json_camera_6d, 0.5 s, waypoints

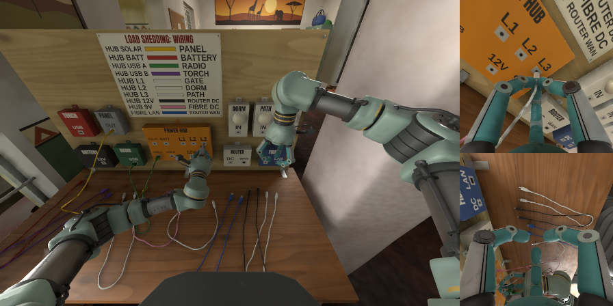R 159 28 540, 0 80 60, -50 52 -70, 26, tips 0 -21 132, 18 10 133, -19 10 132. L -121 -10 683, -4 -61 79, 18 -78 -60, 2, tips 0 10 145, 8 -4 144, -7 -4 145. Base. Head 0 36. Camera 609, 0 -81 -59
{"right": {"position": [0.159, 0.028, 0.540], "rotation": [0.867, 0.295, -0.402, -0.498, 0.518, -0.695], "gripper": 0.026, "thumb": [0.000, -0.021, 0.132], "index": [0.018, 0.010, 0.133], "middle": [-0.019, 0.010, 0.132]}, "left": {"position": [-0.121, -0.010, 0.683], "rotation": [-0.983, -0.120, -0.142, 0.182, -0.780, -0.599], "gripper": 0.002, "thumb": [0.000, 0.010, 0.145], "index": [0.008, -0.004, 0.144], "middle": [-0.007, -0.004, 0.145]}, "base": [0.000, 0.000, 0.000], "head": [0.001, 0.628]}

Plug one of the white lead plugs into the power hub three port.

{"right": {"position": [0.159, 0.028, 0.540], "rotation": [0.867, 0.296, -0.401, -0.498, 0.518, -0.695], "gripper": 0.026, "thumb": [0.000, -0.021, 0.132], "index": [0.018, 0.010, 0.133], "middle": [-0.019, 0.011, 0.133]}, "left": {"position": [-0.120, -0.016, 0.692], "rotation": [-0.983, -0.120, -0.141, 0.182, -0.781, -0.598], "gripper": 0.000, "thumb": [0.000, 0.006, 0.143], "index": [0.003, -0.002, 0.142], "middle": [-0.003, -0.002, 0.142]}, "base": [0.000, 0.000, 0.000], "head": [0.002, 0.628]}
